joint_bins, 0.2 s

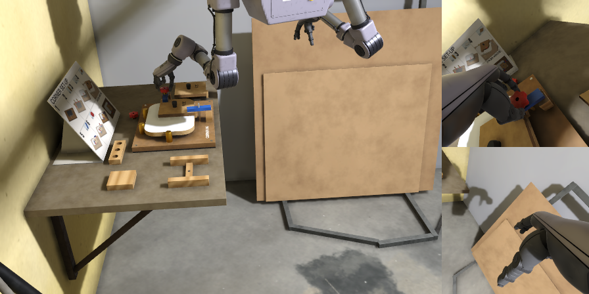R joints -16 25 135 18 -79 13, 384 -324 207, 0 -1 -100, 100 8 0, 96, tips 15 -12 123, 26 105 124, 5 106 126, -11 40 66, -27 38 59. L joints -5 2 102 -33 -84 70, 394 376 95, 0 0 -100, -35 -94 0, 20, tips 14 -23 124, 22 -69 126, 5 -45 63, -12 -43 55, -28 -40 51. Torso joints 658. Base. Camera -1470 836 876, 81 -31 -50, -38 -92 -5

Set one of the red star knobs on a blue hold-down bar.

128 128 128 128 128 128 255 128 128 128 128 128 128 128 128 128 128 128 128 128 128 128 128 128 126 128 130 129 11 128 128 128 128 128 128 128 128 128 128 128 128 128 128 128 128 128 128 128
